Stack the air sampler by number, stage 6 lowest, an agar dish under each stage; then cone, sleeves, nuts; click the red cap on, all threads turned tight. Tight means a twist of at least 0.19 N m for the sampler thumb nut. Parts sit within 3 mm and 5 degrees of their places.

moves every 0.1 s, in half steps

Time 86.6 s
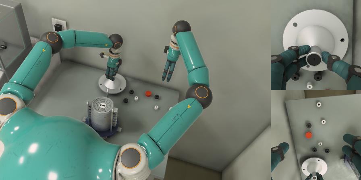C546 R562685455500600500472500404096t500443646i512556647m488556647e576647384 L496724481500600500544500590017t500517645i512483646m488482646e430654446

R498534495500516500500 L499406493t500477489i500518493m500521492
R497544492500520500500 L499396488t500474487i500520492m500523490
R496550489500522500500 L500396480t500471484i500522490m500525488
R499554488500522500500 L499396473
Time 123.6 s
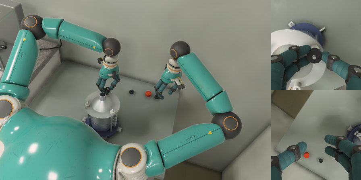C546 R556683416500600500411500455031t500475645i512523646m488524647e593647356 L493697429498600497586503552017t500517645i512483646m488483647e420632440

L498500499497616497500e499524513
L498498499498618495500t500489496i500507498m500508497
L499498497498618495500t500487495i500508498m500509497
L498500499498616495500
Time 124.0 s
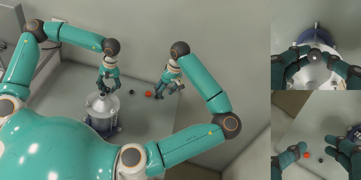C546 R556683416500600500411500455031t500475645i512523646m488524647e594647356 L493697429499600496595500468017t500517645i512483646m488483647e420638443

L498500499500616496500e500524511
L498498499500618496500
L498500499499618497500
L497500501497616497500e500524509
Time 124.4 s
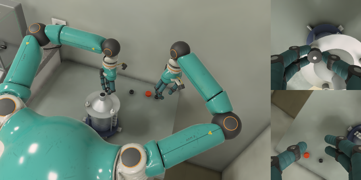C546 R556683416500600500411500455031t500475645i512523646m488524647e593647356 L493697428498600497538498407017t500517645i512484646m488483647e420644445

L497500501498616495500t500489495i500506498m500508497
L497500501498616495500t500487495i500507498
L497498501497618497500m500509497e501522507
L497498501499618497500
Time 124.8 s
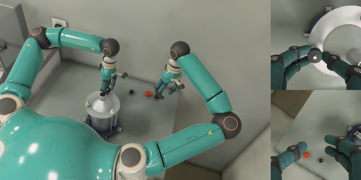C546 R556683416500600500411500455031t500475645i512523646m488524647e594647356 L492697429499600496454496411017t500517646i512484646m488484646e421649447

L499500502500618496500
L499500502498616495500e502520505
L498498504497612497500
L499498502499596497500
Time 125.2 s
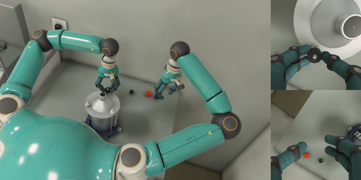C546 R556683416500600500411500455031t500475645i512523646m488524647e593647356 L492697429499600496404498474017t500517645i512483646m488483646e421653448

L499500502499572497500
L499500502500542500500t500489495i500507497m500507497
Lt500491496i500505498m500506498
L500498500500502500500t500490496i500506498
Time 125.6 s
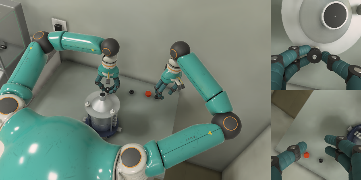C546 R556683416500600500411500455031t500475645i512523646m488524647e594647356 L492697429499600497400499500017t500517645i512483646m488483646e422656448

Lt500491497
Lt500493498i500504499m500505499
Lt500498499i500501499m500502499
L500494500500496500500t500501500i500499500m500499500
L500488500500478500500t500502500i500498500m500498500
